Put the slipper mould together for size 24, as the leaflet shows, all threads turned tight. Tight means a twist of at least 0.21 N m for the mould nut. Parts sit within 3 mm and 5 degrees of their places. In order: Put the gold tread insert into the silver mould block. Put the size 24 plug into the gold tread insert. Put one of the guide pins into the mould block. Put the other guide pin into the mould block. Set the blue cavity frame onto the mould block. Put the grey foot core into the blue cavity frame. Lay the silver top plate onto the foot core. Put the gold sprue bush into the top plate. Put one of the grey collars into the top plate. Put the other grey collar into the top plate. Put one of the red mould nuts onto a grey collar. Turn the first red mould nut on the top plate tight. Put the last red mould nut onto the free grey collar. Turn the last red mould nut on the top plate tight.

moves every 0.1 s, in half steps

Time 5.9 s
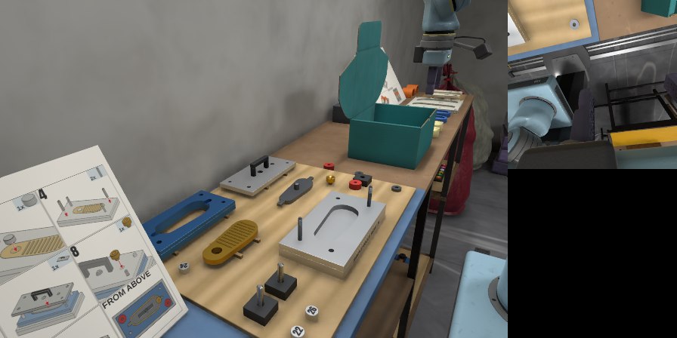C524 R602547450500600500557500582072e615467374

hold
R488504495500504500500
R471512488500510500500
R447520477500516500500
R428528467500526500500
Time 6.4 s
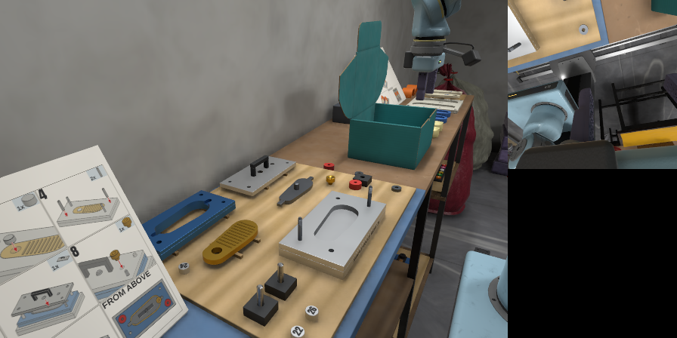C524 R594550447500600500565500576072e613467373

R414534462500532500500
R406536460500534500497
R407538458500536500500
R405538456500538500500
R405538458500538500500
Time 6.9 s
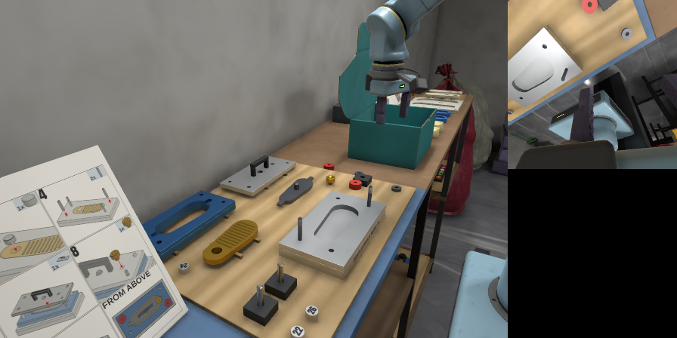C524 R568560436500600500586499550069e606467375

R404536460500536500500
R407538458498536500500
R405538458500536500500
R406536460500536500500
R405536458500538500500
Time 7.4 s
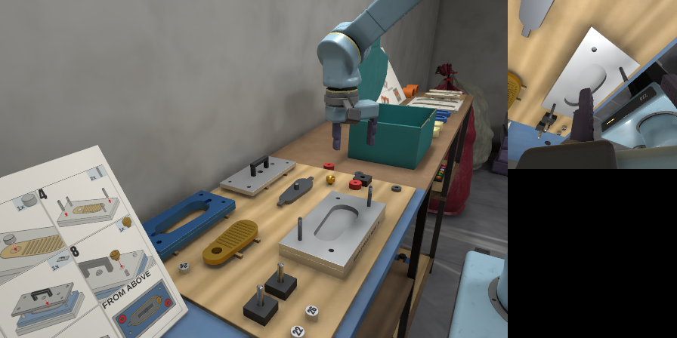C524 R545569426501600500597499523069e595471382

R405538458500538500500e444524530
R405538458500536500500
R406536460500536502500
R403536458500538502500
R403538458500538500500
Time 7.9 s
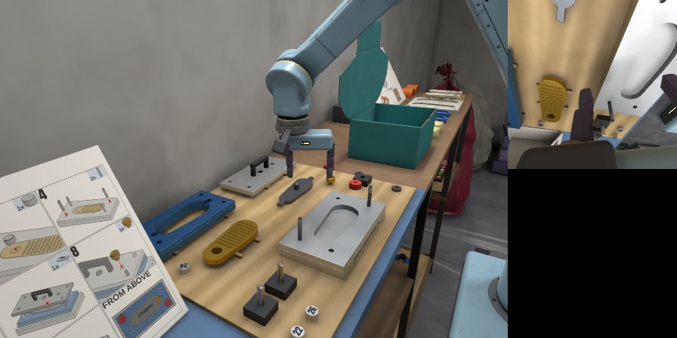C524 R516580414501600500599499484069e577478388

R405538458500536500500
R405538458500536500500
R405536458500536502500
R406536460500534502500
R412534462500532500500
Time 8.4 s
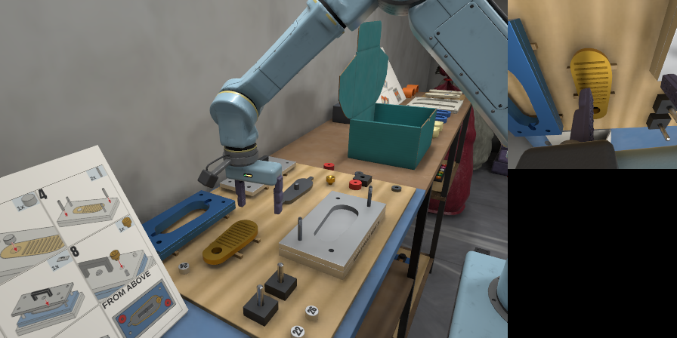C524 R490591403500600499588499453069e555489386

R428528469500528500500
R447520477500518502500e462530496
R471510486500510502500
R488504497
R498500500
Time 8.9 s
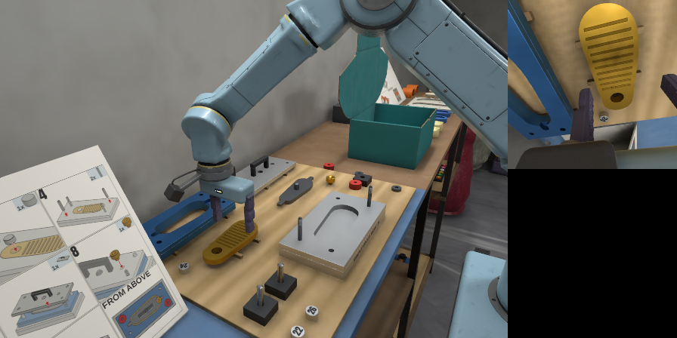C524 R479594398500600499582499442069e545496384

hold
hold
R500506500
R498518500
R496528500
R494534500
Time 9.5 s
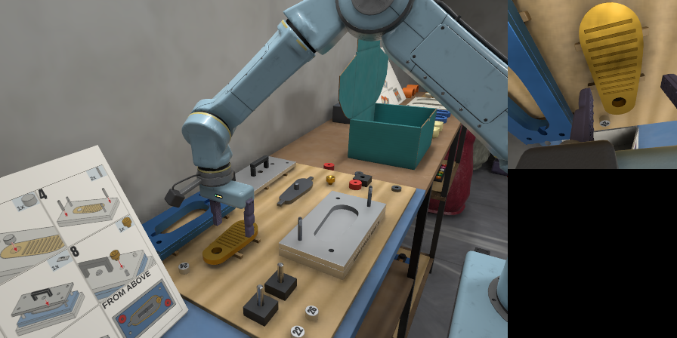C524 R479598398500600499582500442069e544498385

R494532500
R496528500502500500490
R502518498
R504508496
R504502498
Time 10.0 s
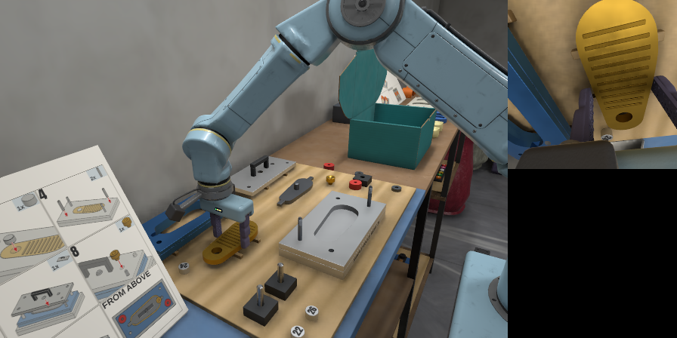C524 R479604398500600500582500442059e541501385

hold
hold
R500498500500500500490
hold
hold
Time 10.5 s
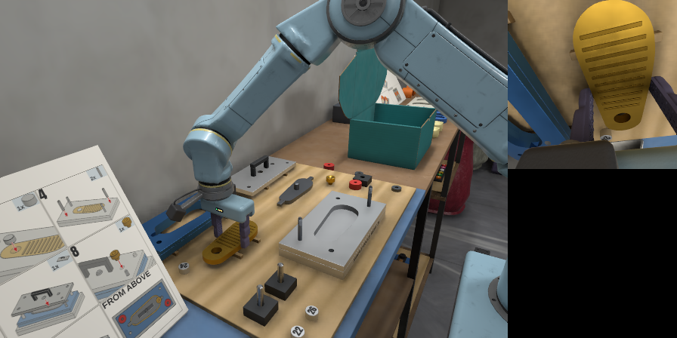C524 R479604398500600500582500442057e541501385

hold
R500498500
R500488500
R504476500
R516460503
R534450506
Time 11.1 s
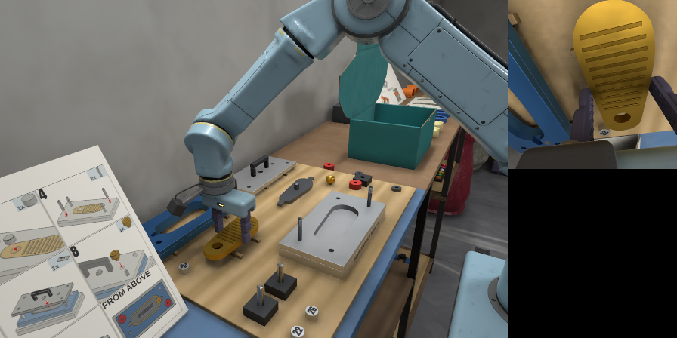C524 R480600398500600500582501442057e544498384

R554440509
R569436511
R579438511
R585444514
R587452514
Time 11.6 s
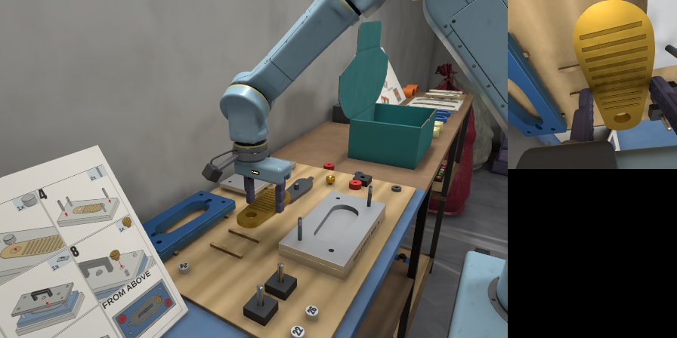C524 R499585401499600500582501442057e561483382

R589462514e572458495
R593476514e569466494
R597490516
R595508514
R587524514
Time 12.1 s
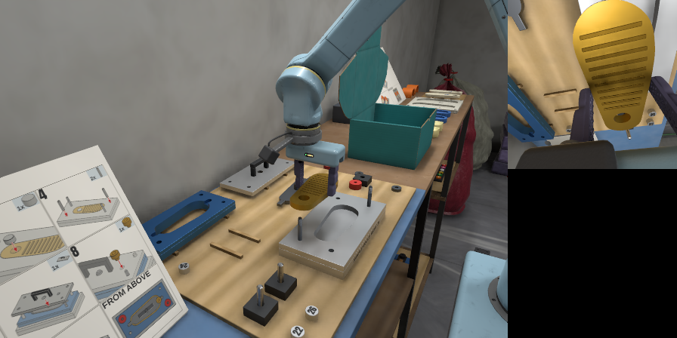C524 R524581404499600500582501442057e579474379

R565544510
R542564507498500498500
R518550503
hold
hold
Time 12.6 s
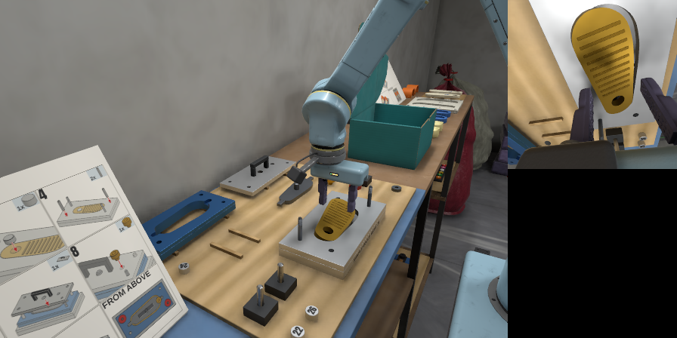C524 R534592406500600499582500442049e578475383

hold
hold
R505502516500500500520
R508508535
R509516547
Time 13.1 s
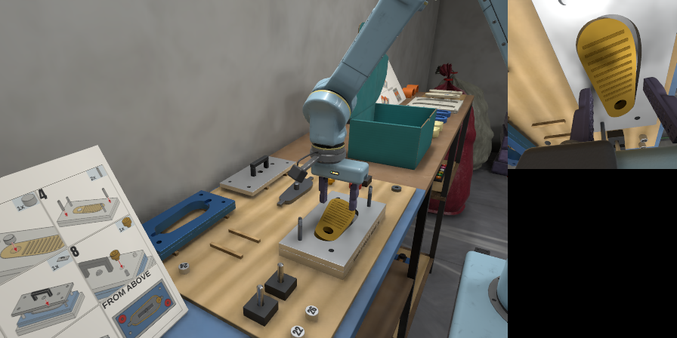C524 R535592409500600499582500442056e578476385

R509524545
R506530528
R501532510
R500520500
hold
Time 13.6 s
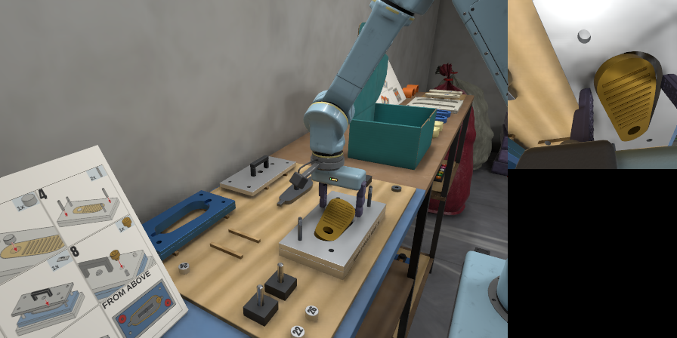C524 R536599416500600499582499443069e575480391

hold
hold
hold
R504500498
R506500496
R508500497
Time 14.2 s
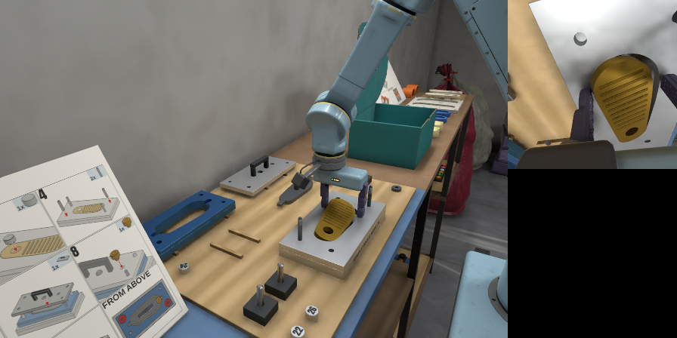C524 R537599415500600500582500443069e576480391

R510502497
R510502495
R510500495
hold
hold
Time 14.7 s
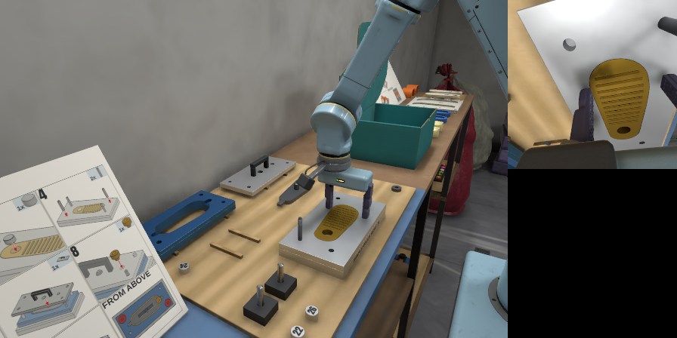C524 R539599414500600500582500442069e577479390

hold
R500480500502488500500
R500458500502470500500
R496434498502444498500
R488424495504424498463
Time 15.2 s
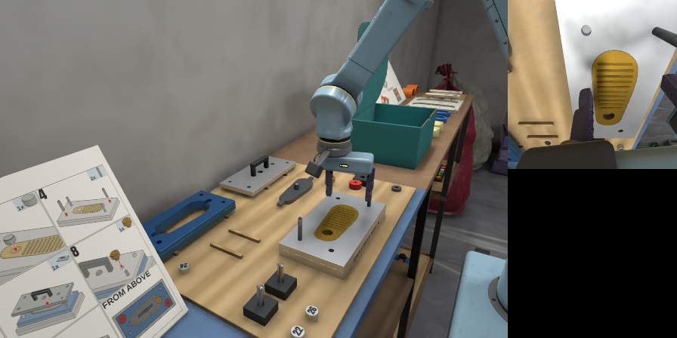C524 R539589414501600501595500470069e582476386

R459448479506408500500
R428484461504402500500e486506507
R409508452504400500500e465520522
R409514450506400502500e456526523
R407516448504400502500
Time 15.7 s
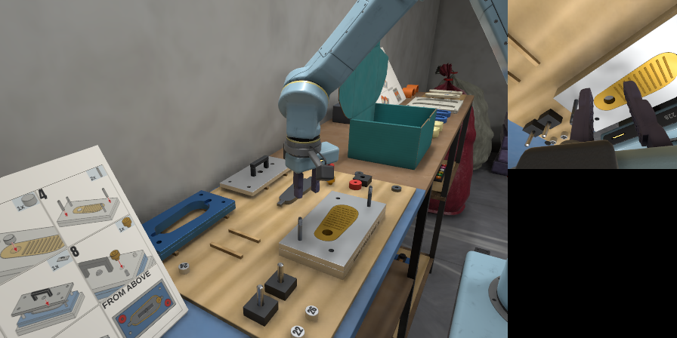C524 R518586403497600505582500558032e578477387

R405516450504402504500
R405516448504400506500
R409514446502402506500
R407516448500402504500
R407516448500400506500e443558538
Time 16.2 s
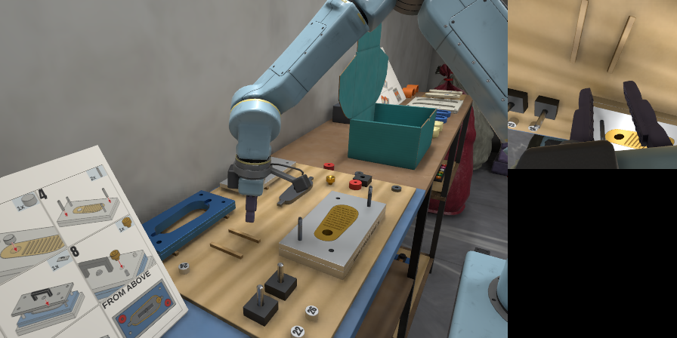C524 R495590391490600501511500599032e564488395

R409514448500400506500e442564536
R409514446498402506500e438570530
R413518448498406506500
R425520455498416506500
R446520466498438504500
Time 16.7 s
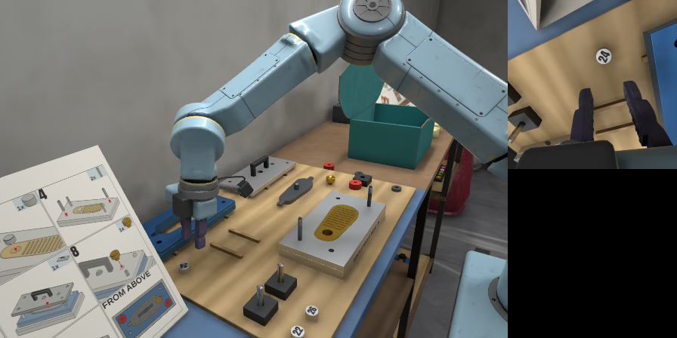C524 R470595376490599489426500567032e547507401

R465520480498462502500
R485512491498482502500
hold
R500500500500500500500
hold
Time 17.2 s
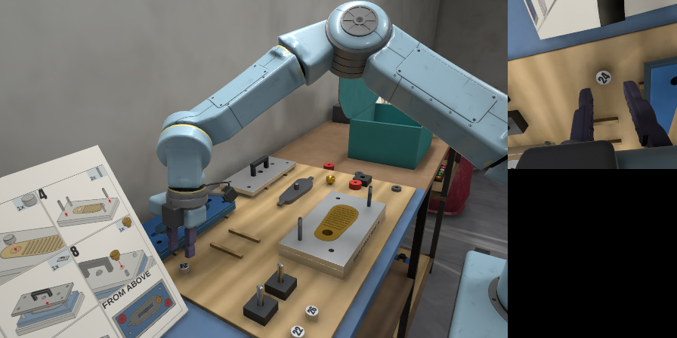C524 R467597375491599487418500558032e542512402

hold
R498516502
R498532502
R496538502
R498534502500500500490
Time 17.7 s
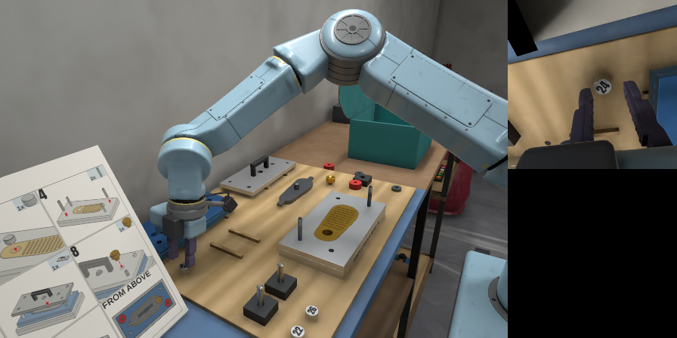C524 R466604375491599487418500558032e541515402

R498522502
R496506504500500500480
hold
hold
hold
hold
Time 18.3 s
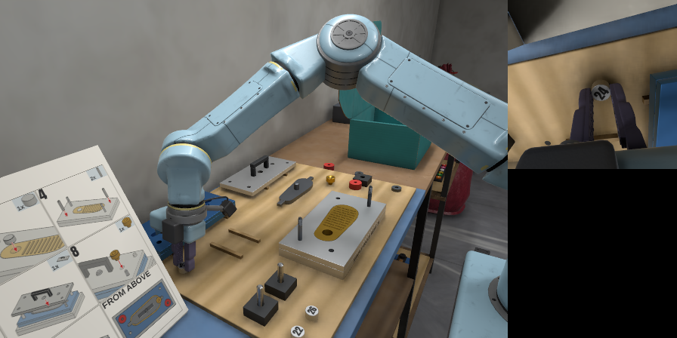C524 R465605375491599487418500558019e539517402

R500492500
R504480500500504500500
R522470505500528500500e526466502
R543466513500556500500e544440495
R559464518500576500500e552416471
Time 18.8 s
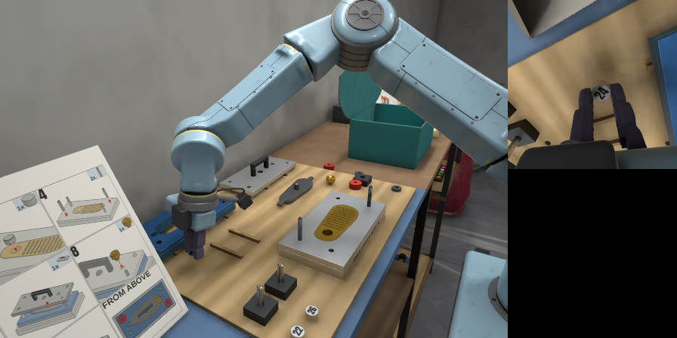C524 R472599377487599490438500578019e545509402

R565464520500586500500
R569464522500592498500
R571464525500594498500
R573462523500596498500
R577462523500602498500
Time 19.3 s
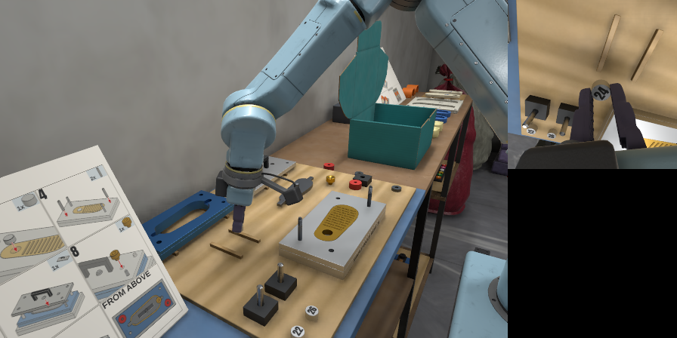C524 R491589383484599503521500598019e560487388

R579460525500604498500
R579460523500604498500
R583466523500606500500
R587476524500606498500e547466455
R587490524500604498500e538476466
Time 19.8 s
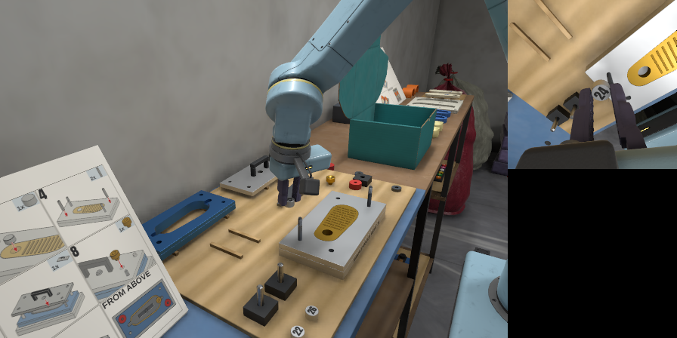C524 R514580389494599514593500536018e574473372

R589502526500606498500e530482474
R579520521500604498500
R561544516500598498500
R539558511500584498500
R520552505500562500500
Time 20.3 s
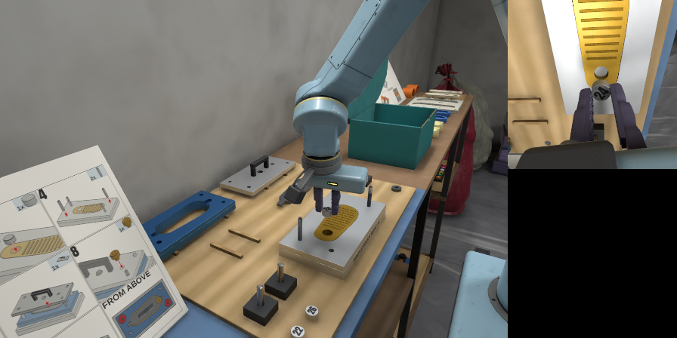C524 R530589393508599514588500452018e574473369

R508536501500538500500
R502518500500516500500
hold
hold
hold
R498502500
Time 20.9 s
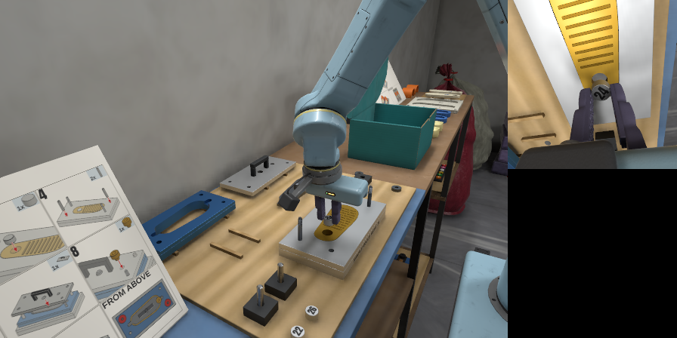C524 R531593393509599513582500442018e570475370

R498506500
R500510500
R500510500
R500510500
R500510500
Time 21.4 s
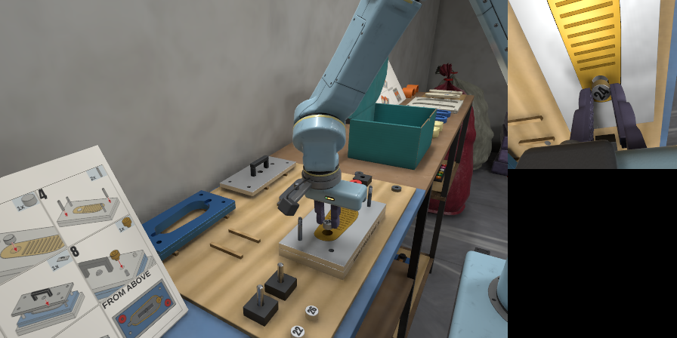C524 R531595393509599513582500443018e568476371

R500510500
R498510500
R498510500
R500508500
hold
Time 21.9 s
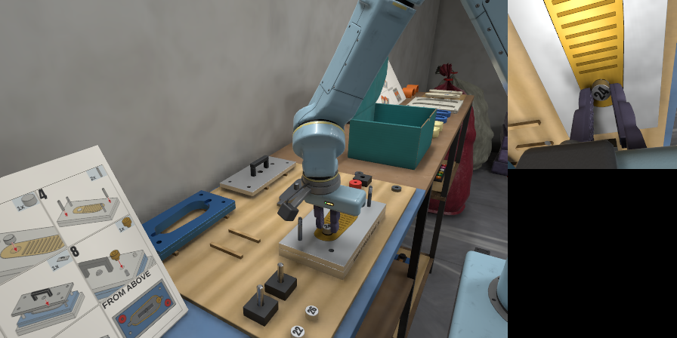C524 R531598393509599513582500442018e566477372

R500504500
R500506500
R500508500
R500510500
hold
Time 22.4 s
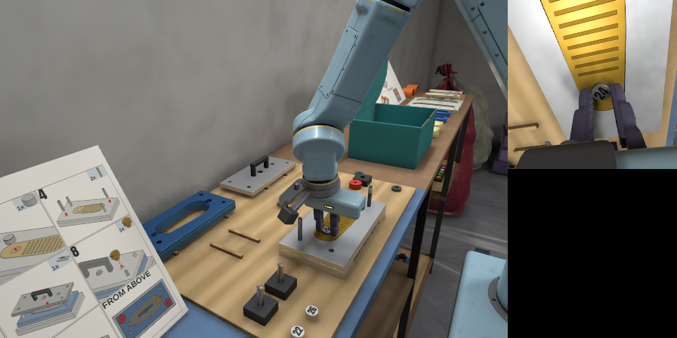C524 R531599393509599513582500442018e564478372

hold
hold
R500500500500500500512
hold
hold
hold
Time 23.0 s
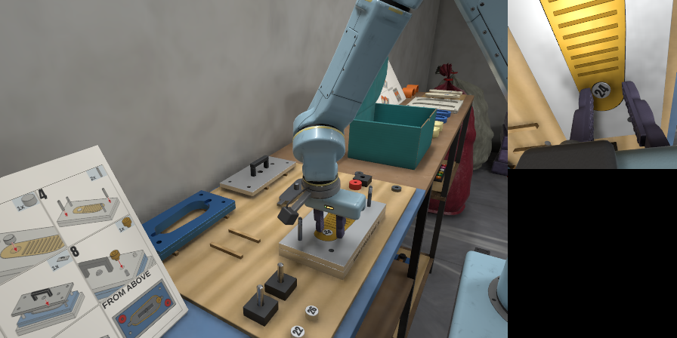C524 R531600393509599513582500442031e564478372

R500498500
R498496502
R496492504
R496490502
R498478500
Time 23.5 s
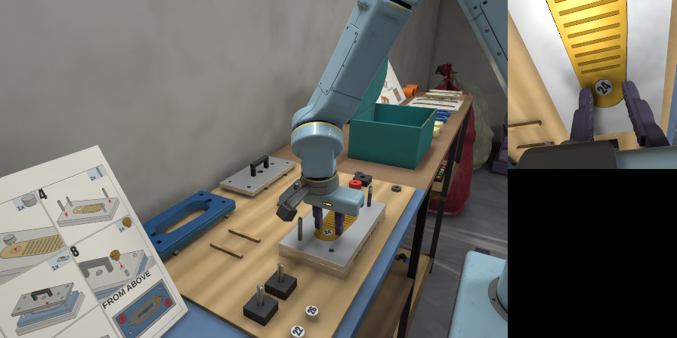C524 R530598394509599513582500442031e565477372

R498456498498500502500
R495438492496500504491
R485430479496500504500
R471444460494500504500
R452474437494500504500
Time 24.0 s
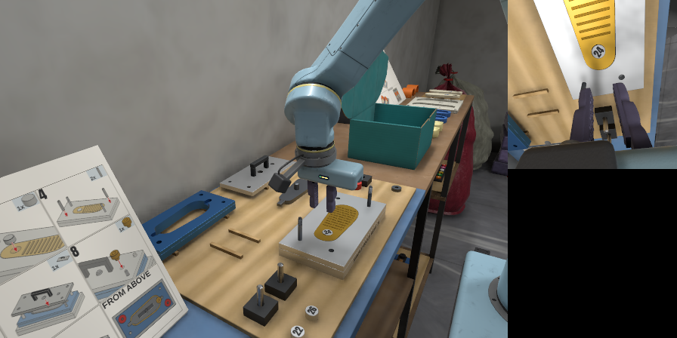C524 R525582387506599509582500442022e575472367

R439502422494500504500
R435512414494500504500e460516491
R437512416494500504500e458516491
R437512416494500504500e457518487
R439512418494500504500
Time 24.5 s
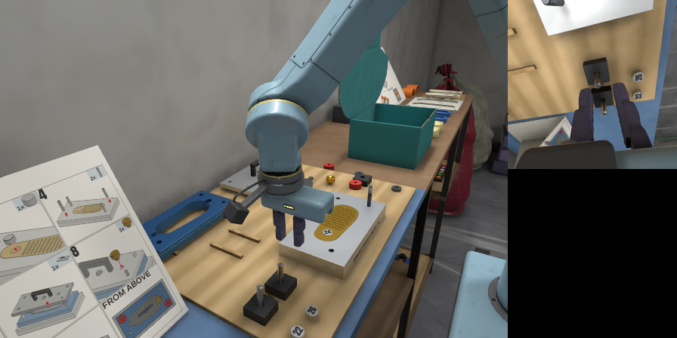C524 R507585365503600503582500442022e565475363

R443510424494500506500
R452508435
R465506452496500502500
R478504471
hold
